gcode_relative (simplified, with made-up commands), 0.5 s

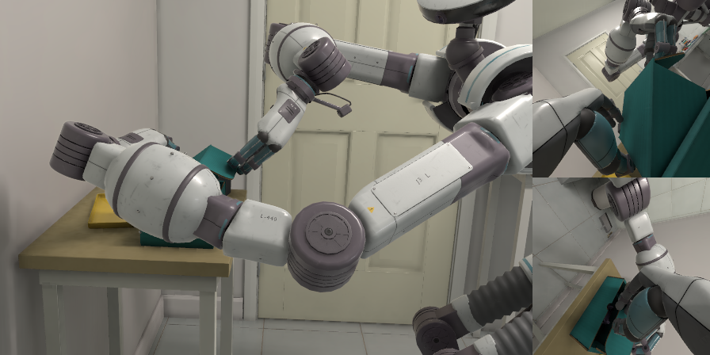R 629 135 149, 64 -34 -69, 23 94 -25, 18, tips 21 39 153, 29 77 155, 6 77 155. L 807 132 101, -9 -64 -76, 40 68 -62, 71, tips 22 -12 154, 29 -103 154, 6 -103 154. Base. Camera 531 1334 431, 4 -97 -25, -100 -5 3

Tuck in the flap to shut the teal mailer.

T1 G91 G1 X5.3 Y-0.1 Z-5.9 A-0.4 B-3.8 C-0.3 S19.7
T2 G91 G1 X0.0 Y0.4 Z-0.8 A0.0 B0.0 C0.0 S65.9
T2 M100 (thumb) -1.1 -1.1 -0.9
T2 M100 (index) 0.9 0.9 1.0
